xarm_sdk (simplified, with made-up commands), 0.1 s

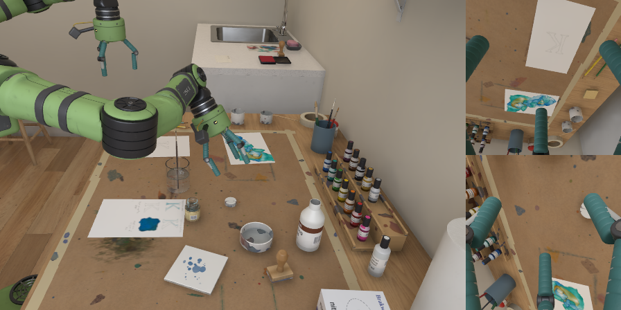R 473 -481 155, 17 -51 -84, -86 35 -38, 82. L 441 -30 293, 0 0 -100, 0 100 0, 102. Camera -114 -975 622, 66 56 -50, 67 -74 4
right.set_servo_cartesian([473.1, -481.1, 154.6, -155.7, -22.2, -122.0])
right.set_gripper_position(685)
left.set_servo_cartesian([441.1, -30.1, 293.0, -180.0, 0.0, -179.9])
left.set_gripper_position(850)

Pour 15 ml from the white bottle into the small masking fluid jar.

right.set_servo_cartesian([479.6, -520.2, 143.6, -144.1, -28.1, -131.0])
right.set_gripper_position(710)
left.set_servo_cartesian([441.2, -29.9, 292.8, -180.0, 0.0, -179.9])
